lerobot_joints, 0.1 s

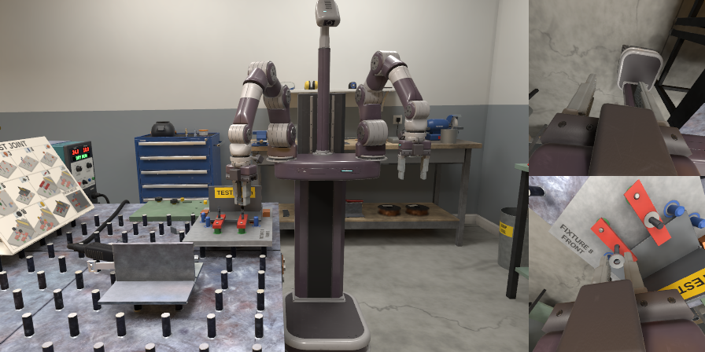R joints 22 17 32 95 0 36 8, 407 -327 166, -1 0 -100, -50 -87 0, 25. L joints 15 -15 47 106 0 43 -17, 329 262 231, -1 0 -100, -3 -100 0, 65. Torso joints 687. Base. Camera 1570 -211 481, -98 -3 -19, -3 100 -2
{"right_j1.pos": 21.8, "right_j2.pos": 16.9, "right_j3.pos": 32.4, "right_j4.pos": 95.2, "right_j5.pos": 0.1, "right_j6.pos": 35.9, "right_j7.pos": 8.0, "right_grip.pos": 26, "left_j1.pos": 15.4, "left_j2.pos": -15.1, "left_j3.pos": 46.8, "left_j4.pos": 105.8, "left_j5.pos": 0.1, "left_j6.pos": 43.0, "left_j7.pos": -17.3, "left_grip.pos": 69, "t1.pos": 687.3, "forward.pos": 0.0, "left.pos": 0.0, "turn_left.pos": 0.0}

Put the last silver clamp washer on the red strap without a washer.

{"right_j1.pos": 21.7, "right_j2.pos": 17.5, "right_j3.pos": 32.8, "right_j4.pos": 95.1, "right_j5.pos": 0.2, "right_j6.pos": 35.1, "right_j7.pos": 8.0, "right_grip.pos": 15, "left_j1.pos": 15.4, "left_j2.pos": -15.1, "left_j3.pos": 46.8, "left_j4.pos": 105.8, "left_j5.pos": 0.1, "left_j6.pos": 43.0, "left_j7.pos": -17.3, "left_grip.pos": 69, "t1.pos": 687.3, "forward.pos": 0.0, "left.pos": -0.1, "turn_left.pos": 0.0}
